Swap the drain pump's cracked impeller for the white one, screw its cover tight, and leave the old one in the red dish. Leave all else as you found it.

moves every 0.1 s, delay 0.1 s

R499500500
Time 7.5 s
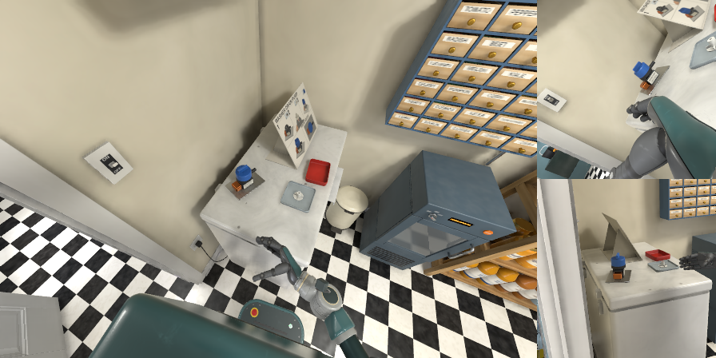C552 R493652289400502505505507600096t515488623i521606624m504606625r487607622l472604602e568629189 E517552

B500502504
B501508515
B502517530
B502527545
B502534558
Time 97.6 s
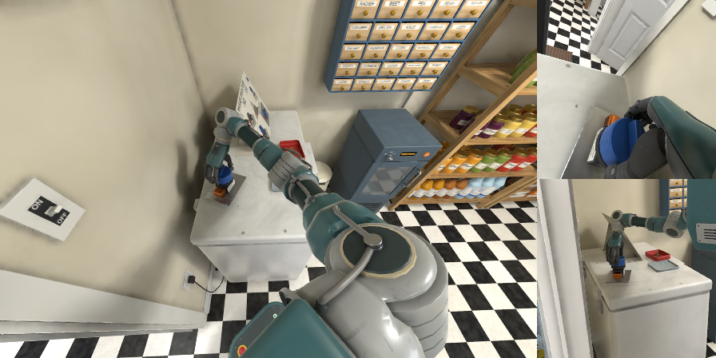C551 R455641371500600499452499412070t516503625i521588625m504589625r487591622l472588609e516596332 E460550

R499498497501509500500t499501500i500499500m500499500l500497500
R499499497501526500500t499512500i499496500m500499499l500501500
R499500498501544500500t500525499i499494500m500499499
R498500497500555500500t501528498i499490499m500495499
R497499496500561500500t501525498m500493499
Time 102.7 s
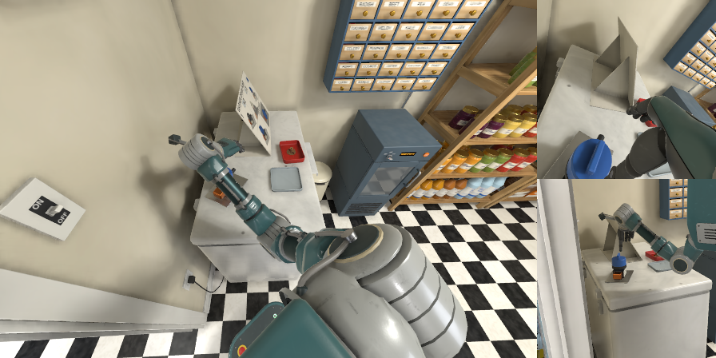C551 R463620373494596527527476593096t515489623i521604625m504605625r487606622l472604603e519630299 E460550

R514490497510467498500
R511491497509474499500
R508493498506482500500
R505496498503489500500
R502498499501495500500
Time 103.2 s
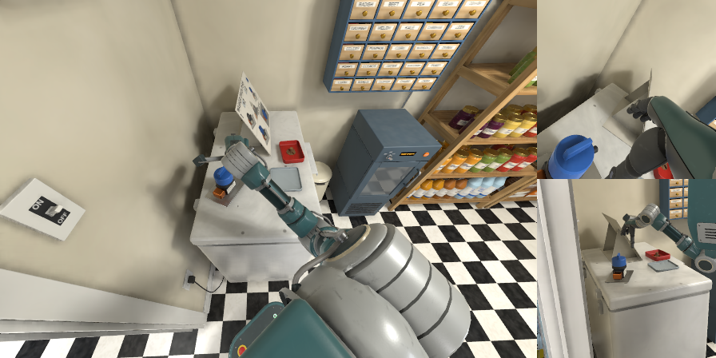C551 R468615372482592535482462591096t515488623i521606624m504606625r487607622l472604602e540630300 E460550

hold
hold
hold
hold
hold
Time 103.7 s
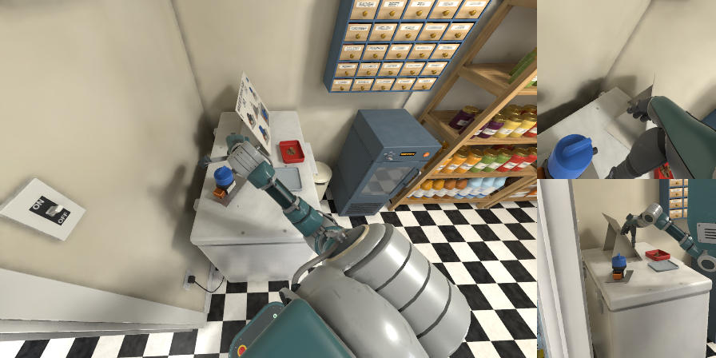C551 R468615372481592535479461590096t515488623i521606624m504606625r487607622l472604602e541630300 E460550

hold
hold
hold
hold
hold
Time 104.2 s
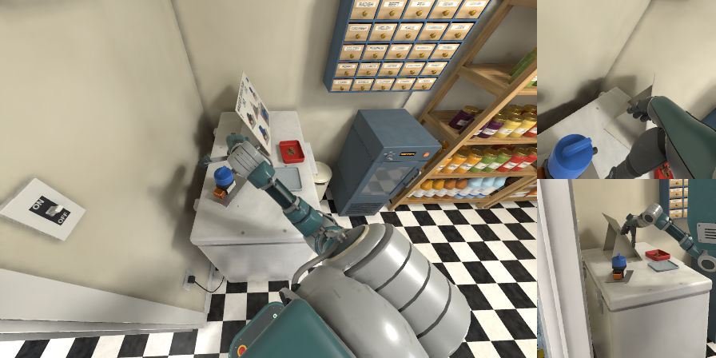C551 R468615372481592535480461590096t515488623i521606624m504606625r487607622l472604602e541630300 E460550

done
